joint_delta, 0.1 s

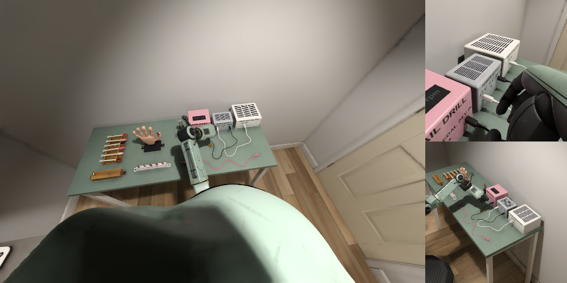R joints -44 13 100 -38 -86 95, 588 314 104, 37 33 -87, 68 -74 0, 14, tips 22 33 129, 23 80 130, 8 52 89, -13 49 79. Torso joints 646. Base. Head 25 56. Camera 94 31 834, 51 24 -83, 43 -90 0

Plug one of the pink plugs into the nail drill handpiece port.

R502451566546533426499t500500500i500500500m500500500r500500500
